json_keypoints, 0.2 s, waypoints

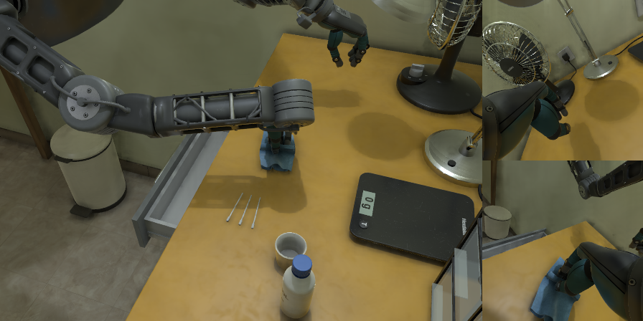R 601 -38 916, -1 0 -100, -46 89 1, 1, tips 15 36 125, 22 52 126, 4 51 126, -12 47 122. L 672 186 1027, 9 13 -99, -86 -50 -14, 15, tips 15 -32 124, 21 -62 125, 4 -62 125, -12 -62 122. Base. Camera 865 -679 1561, -34 62 -71, 88 48 0
{"right": {"points": [602.1, -38.4, 1035.5, 606.2, -47.1, 915.5, 596.7, -28.9, 915.6], "thumb": [14.5, 35.9, 125.1], "index": [21.7, 51.5, 125.8], "middle": [3.8, 51.4, 125.5], "ring": [-12.2, 47.0, 122.0]}, "left": {"points": [661.4, 170.1, 1145.9, 656.9, 176.9, 1024.9, 686.8, 194.3, 1029.8], "thumb": [14.8, -31.9, 124.1], "index": [21.0, -61.7, 125.5], "middle": [3.9, -61.9, 125.4], "ring": [-12.2, -61.9, 121.8]}, "base": [0.0, 0.0, 0.000]}

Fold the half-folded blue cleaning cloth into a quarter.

{"right": {"points": [601.6, -39.5, 1031.3, 605.1, -48.1, 911.3, 595.9, -30.4, 911.4], "thumb": [16.5, 52.7, 120.1], "index": [20.6, 43.1, 123.0], "middle": [3.8, 47.7, 123.7], "ring": [-12.2, 46.9, 122.0]}, "left": {"points": [660.9, 169.9, 1145.6, 656.3, 176.6, 1024.6, 686.5, 194.1, 1029.5], "thumb": [15.0, -31.5, 123.8], "index": [21.0, -61.6, 125.3], "middle": [3.8, -62.0, 125.7], "ring": [-12.3, -61.9, 121.8]}, "base": [0.1, 0.0, 0.000]}
